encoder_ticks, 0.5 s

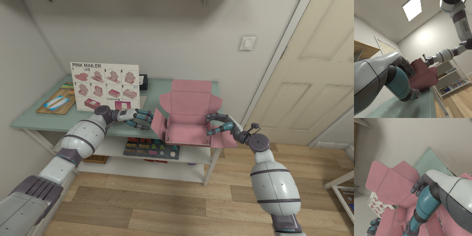R joints 24 18 -5 99 78 -46 37, 701 -105 906, 10 99 -10, 97 -12 -22, 103, tips 13 -30 144, 30 94 155, 7 93 154. L joints 45 33 -22 66 131 -85 -96, 678 212 870, 2 -82 -58, -1 58 -82, 48, tips 21 -23 153, 30 -92 154, 6 -92 155. Torso joints 512. Base. Head 6 47. Camera 171 8 1484, 68 7 -73, 10 -99 0
2321,2256,1990,3171,2940,1521,2474,103,13,-30,144,30,94,155,7,93,154,2559,2429,1797,2799,3539,1076,958,48,21,-23,153,30,-92,154,6,-92,155,512,0,0,2048,2114,2582

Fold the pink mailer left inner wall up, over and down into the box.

2318,2256,1990,3171,2941,1520,2474,103,13,-31,144,30,94,155,6,94,154,2564,2442,1769,2877,3512,1141,1012,49,21,-23,153,30,-93,154,6,-92,154,512,0,0,2048,2114,2581
